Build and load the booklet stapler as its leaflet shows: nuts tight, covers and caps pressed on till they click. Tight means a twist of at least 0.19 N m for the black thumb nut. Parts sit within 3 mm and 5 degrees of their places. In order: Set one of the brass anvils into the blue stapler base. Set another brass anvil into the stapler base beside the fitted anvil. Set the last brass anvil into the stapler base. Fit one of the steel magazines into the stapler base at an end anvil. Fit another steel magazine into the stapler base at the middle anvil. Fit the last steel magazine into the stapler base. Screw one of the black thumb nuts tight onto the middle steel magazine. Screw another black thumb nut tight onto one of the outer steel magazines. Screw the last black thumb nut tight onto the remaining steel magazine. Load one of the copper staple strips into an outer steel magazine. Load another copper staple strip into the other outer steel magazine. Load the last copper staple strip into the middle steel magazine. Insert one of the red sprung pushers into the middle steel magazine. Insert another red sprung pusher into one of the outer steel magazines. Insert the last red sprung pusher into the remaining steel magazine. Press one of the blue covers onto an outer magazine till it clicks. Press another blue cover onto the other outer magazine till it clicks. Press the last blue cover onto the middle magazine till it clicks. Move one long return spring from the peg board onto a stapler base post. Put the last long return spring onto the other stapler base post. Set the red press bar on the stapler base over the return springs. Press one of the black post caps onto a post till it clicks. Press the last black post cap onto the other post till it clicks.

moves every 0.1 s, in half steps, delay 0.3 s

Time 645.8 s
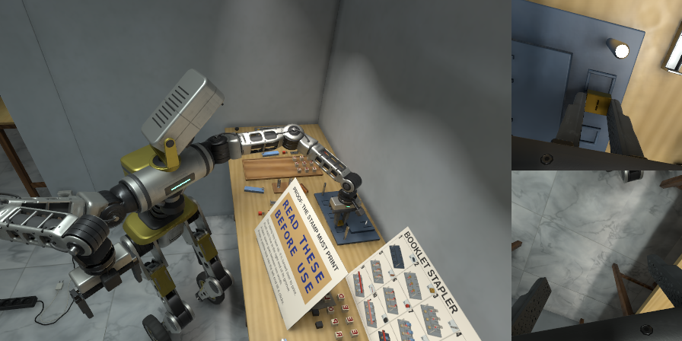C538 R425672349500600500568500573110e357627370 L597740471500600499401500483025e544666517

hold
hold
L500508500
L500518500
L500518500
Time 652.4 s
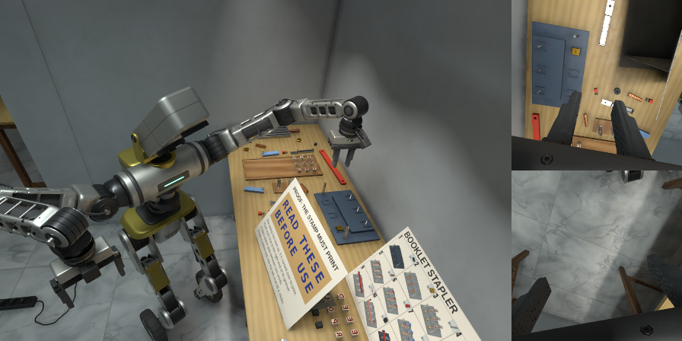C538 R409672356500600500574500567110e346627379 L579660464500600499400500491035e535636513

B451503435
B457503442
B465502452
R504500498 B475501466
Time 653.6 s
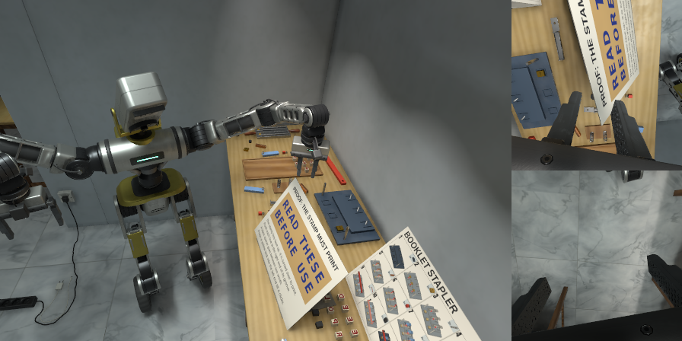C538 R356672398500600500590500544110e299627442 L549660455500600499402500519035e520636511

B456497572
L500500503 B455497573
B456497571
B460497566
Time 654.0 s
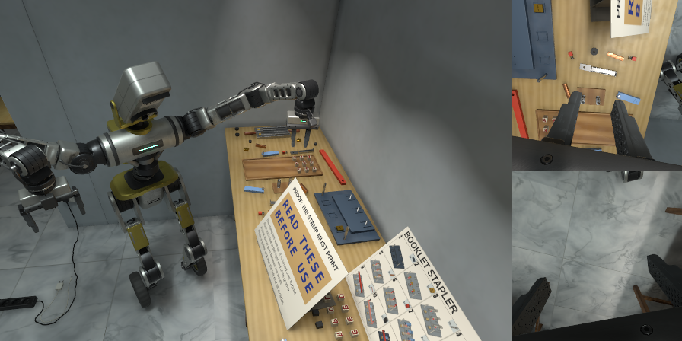C538 R369672408500600500580500561110e304627440 L547660500500600499400500499035e509636547

B464498559
L499500496 B470498549
B477499538
R499500498 L500500496 B485500525
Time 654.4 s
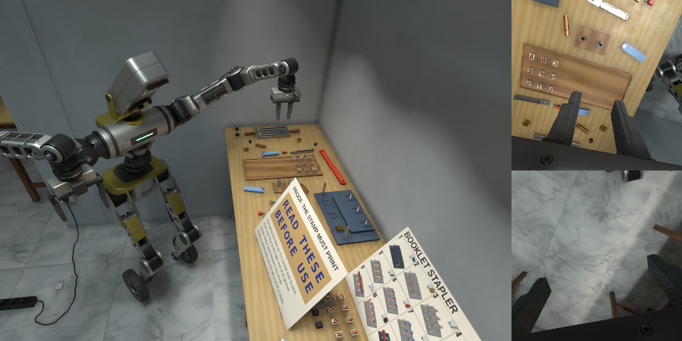C538 R380672420500600500565500576110e310627437 L535660549500600499402500478035e487636587

L502500495 B493500512
R499502498 L502500495500502500500 B503500508
B515500516
R504500498 L504504500 B528501530
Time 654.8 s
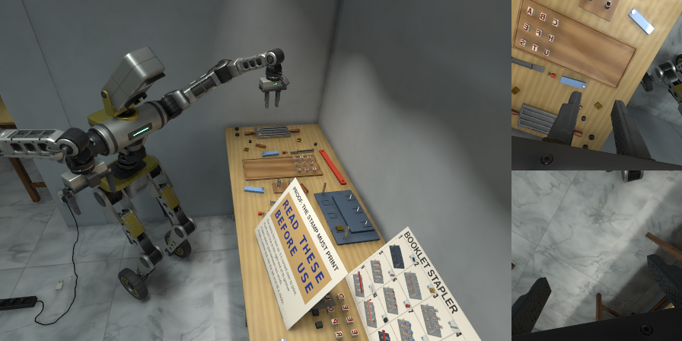C538 R385672427500600500557500582110e314627437 L525660570501600499405500468035e472636606

R506500499 L505504502 B538502544
B547502555
L501500502500498500500 B554503563
R504500499 B559504569
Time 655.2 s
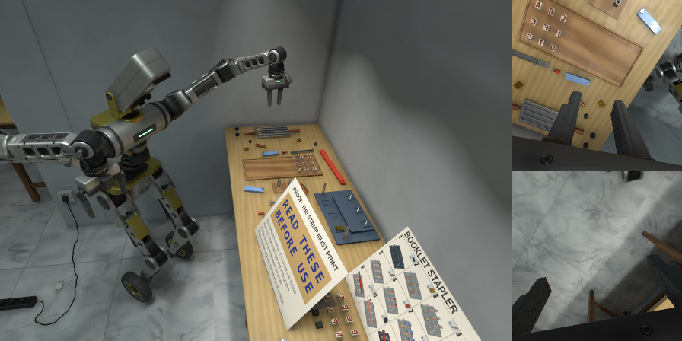C538 R399672423500600500551500586110e324627431 L530660576501600499407501463035e473636608

R504500501 B562504572
L500502502 B562504572
B559504569
B554504564
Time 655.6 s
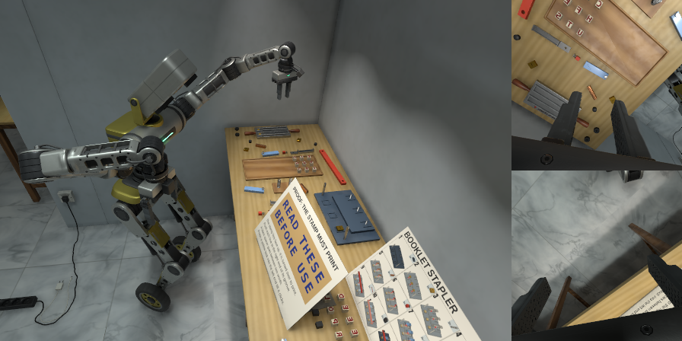C538 R444672420500600500533500594110e367627413 L542660595501600499417501444035e479636616

B547503556
B539502545
B528501533
R496500498 L498498498 B517500519
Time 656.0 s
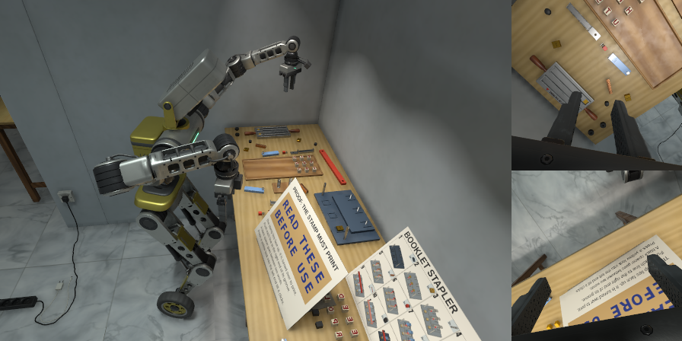C538 R490672426500600500513500599110e417627403 L549660618501600500430500428035e483636625

L498498498
hold
hold
hold
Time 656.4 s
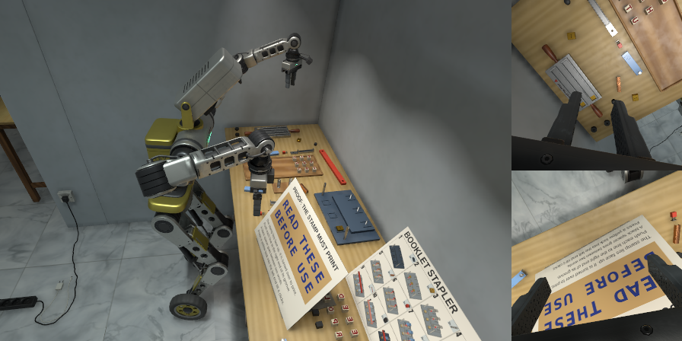C538 R509672431500600500504500600110e443627402 L551660628501600500437500422035e485636630

R500500500 L502502500
hold
hold
hold
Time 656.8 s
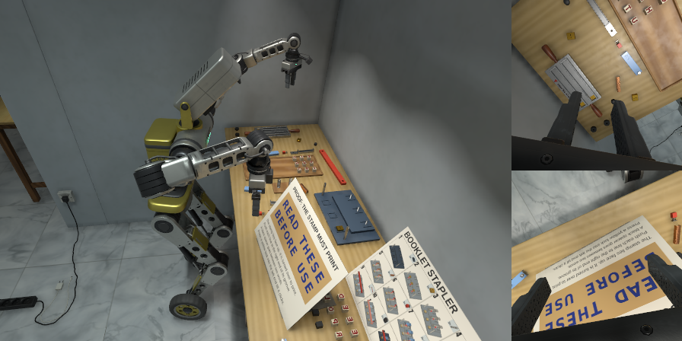C538 R508672431500600500504500600110e443627402 L551660627501600500437501423035e485636630

E504500
E524502
E554504
E580506
E590507
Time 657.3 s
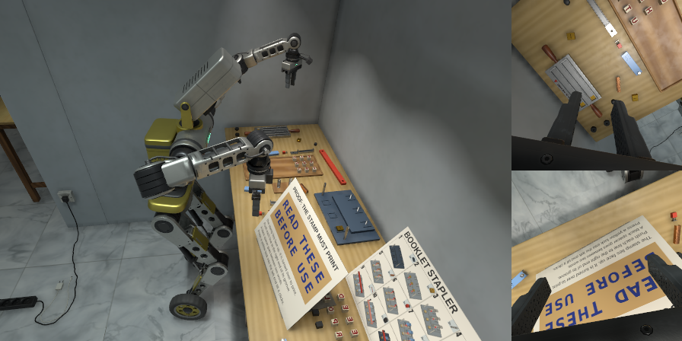C538 R508672431500600500504500600110e443627402 L551660627501600500437501423035e485636630

E576506
E547503
hold
hold
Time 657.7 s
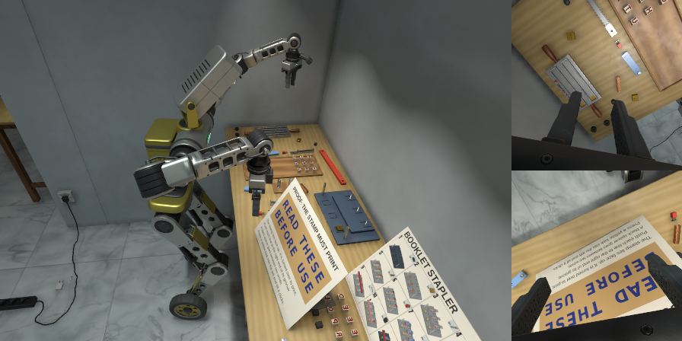C538 R508672431500600500504500600110e443627402 L551660627501600500437501423035e486636630

hold
hold
hold
hold
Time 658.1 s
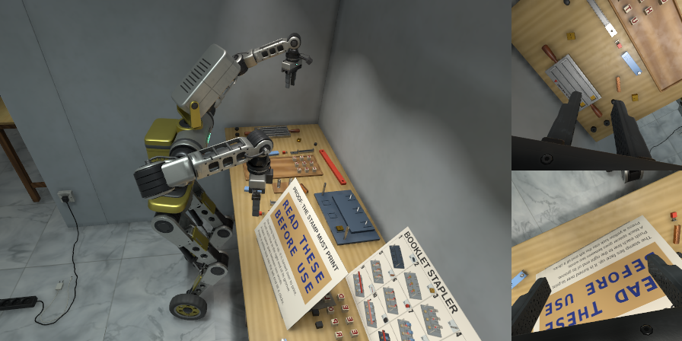C538 R508672431500600500504500600110e443627402 L551660627501600500437501423035e485636630

L494506499500502500515
L484516495500504500500
L472530492500510500500
L459542487500516500500
L445556483500522500500
L434568481500528500500
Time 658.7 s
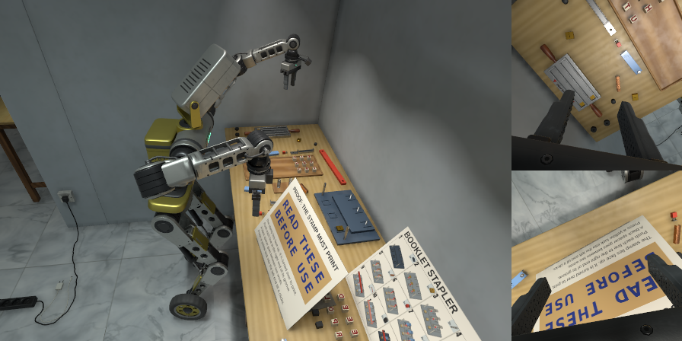C538 R508672431500600500504500600110e443627402 L550662626501600500436501424050e484638632

L431574479499536502500
L431574479499540502500
L429574478499542502500
L429574478499544502500
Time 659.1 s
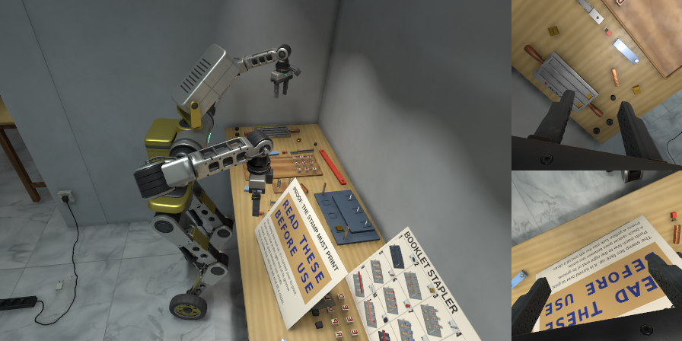C538 R508672431500600500504500600110e443627402 L538674623502600500424501435050e473648641

L431576479501546503500
L433578480501546503500
L434578481499544502500
L440580483499542502500e443560501
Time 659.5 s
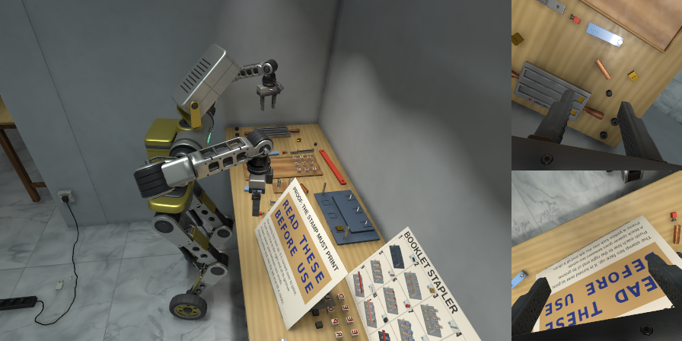C538 R508672431500600500504500600110e443627402 L523690618501600500407501463050e461662647

L449580483500538500500e445550497
L455580485500534500500e448536494
L461578488499530502500e449516495
L470574491499526502500e458508496
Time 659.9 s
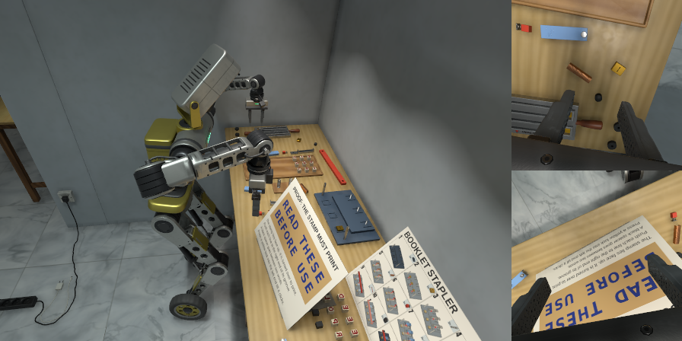C538 R508672431500600500504500600110e443627402 L508708614500600500400500496050e449675649

L480570495500520500500e471510494
L488562497500514500500e481508496
L494544499500508500500e491498499
L496528500500504500500e498494499
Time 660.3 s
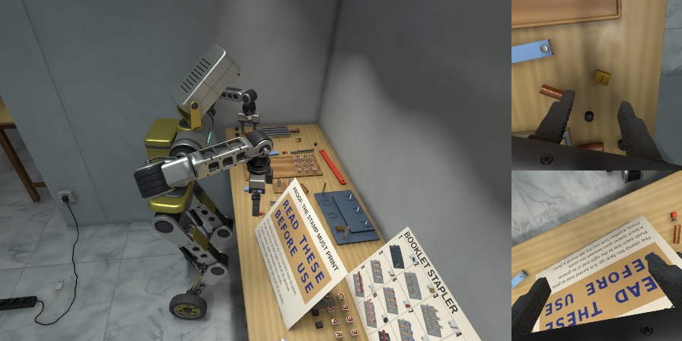C538 R508672431500600500504500600110e443627402 L500725611500600500402500520050e438680648

L498512499
hold
hold
L501506503500500500493
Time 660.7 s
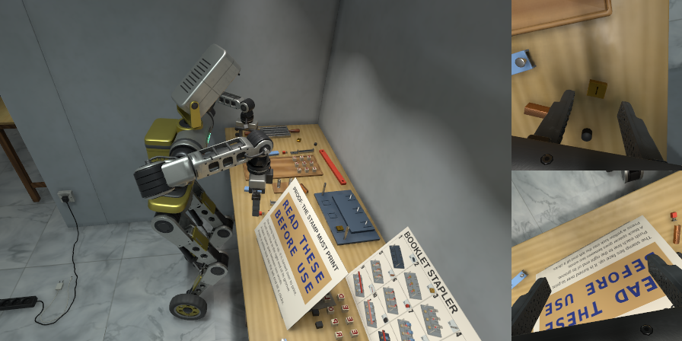C538 R508672431500600500504500600110e443627402 L498736611500600500404500527050e436680647

L502516504
L501530505500500500494
L501540505e505484503
L501538503500498500500e514476504
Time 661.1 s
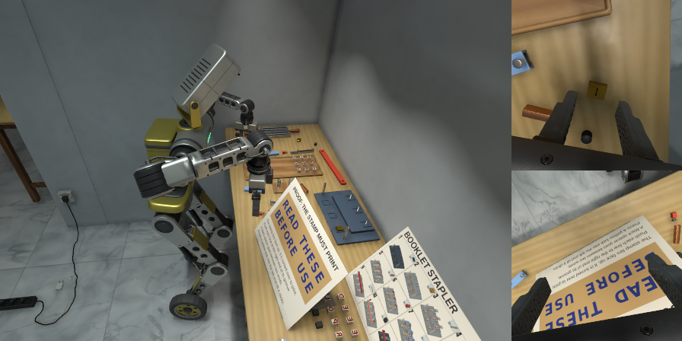C538 R508672431500600500504500600110e443627402 L498737611500600500404500527043e435680647

L500532500e514480504
L502524501e511490502
L502516501
L500508500
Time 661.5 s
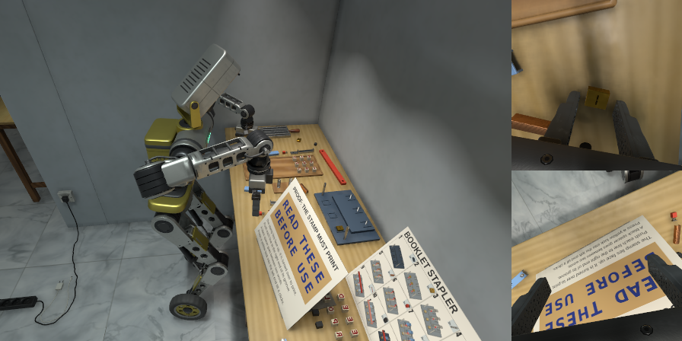C538 R508672431500600500504500600110e443627402 L498745612500600500404500527039e437677648

hold
hold
L500500500500500500493
hold
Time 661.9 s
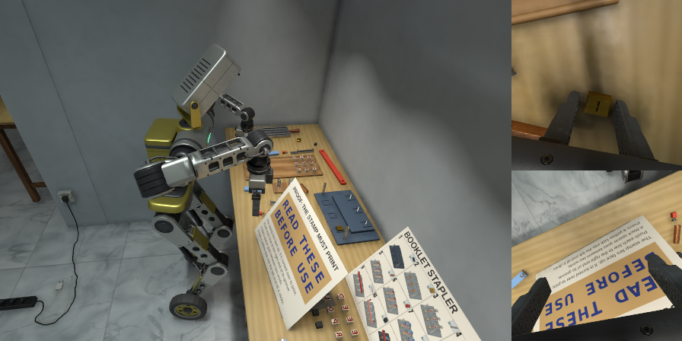C538 R508672431500600500504500600110e443627402 L498748612500600500404500526039e439675648

hold
L500500500500500500493
hold
L500500500500500500493
hold
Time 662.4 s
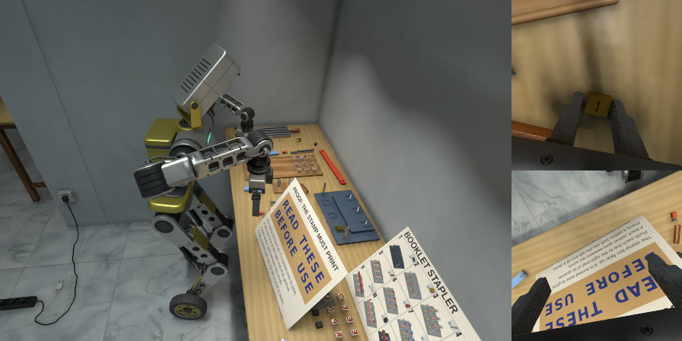C538 R508672431500600500504500600110e443627402 L498748612500600500404500526032e439675648

hold
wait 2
L500492500
L500482500
L501466498
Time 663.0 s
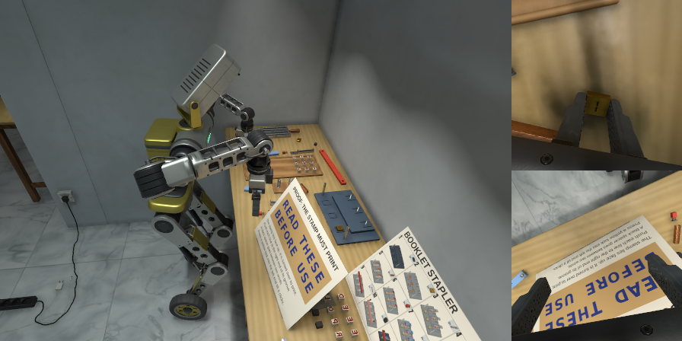C538 R508672431500600500504500600110e443627402 L498748612500600500404500526025e439675648

L502452497
L503446490
L507448485
L512452477
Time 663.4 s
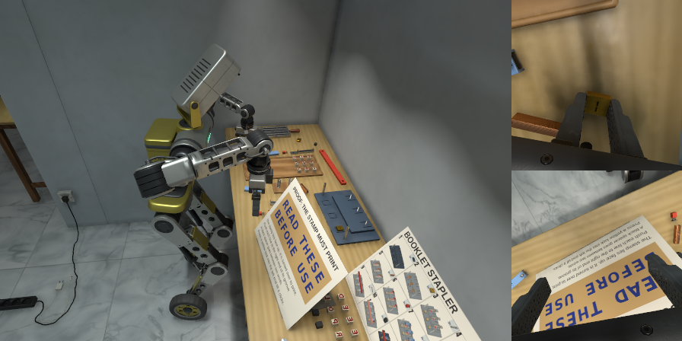C538 R508672431500600500504500600110e443627402 L498743612500600500404500526025e437676648

L516458470
L520466463
L523474458
L524482453
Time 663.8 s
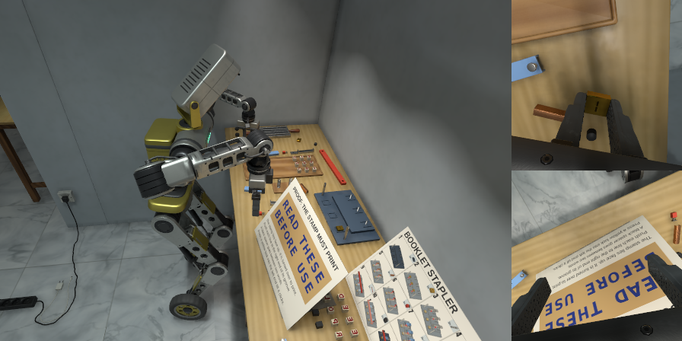C538 R508672431500600500504500600110e443627402 L500732607500600500404500526025e440675648

L524488453
L519494465
L511498478
L505500489
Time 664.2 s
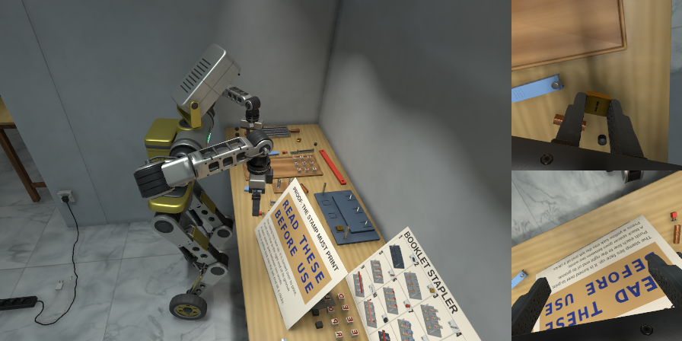C538 R508672431500600500504500600110e443627402 L505726598500600500404500526025e452671649

hold
hold
hold
B500500496
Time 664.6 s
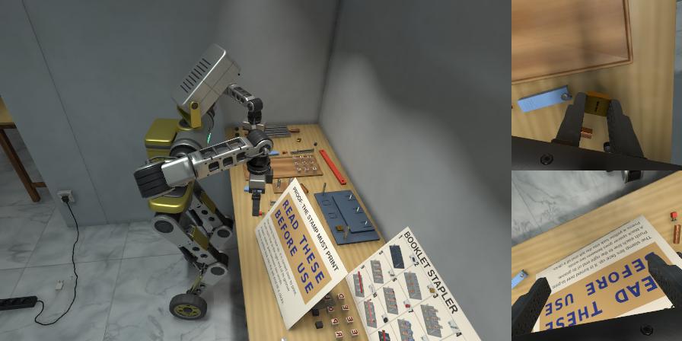C538 R508672431500600500504500600110e443627402 L508726594500600500404500526025e460668648

B500500486
B500500473
R498500499 B500500459
L501500498 B500500447
B500500438
